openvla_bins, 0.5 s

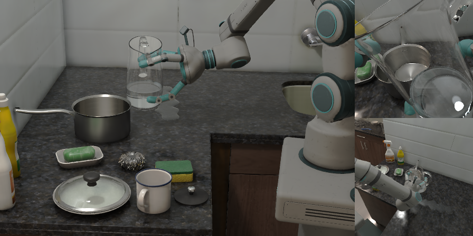R -95 -138 1810, -97 22 -5, 2 31 95, 134, tips 0 -69 180, 68 43 179, -73 34 179. Camera 763, 2 -92 -39

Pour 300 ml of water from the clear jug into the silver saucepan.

57 123 171 171 161 150 164 128 128 128 128 128 128 128 128 128
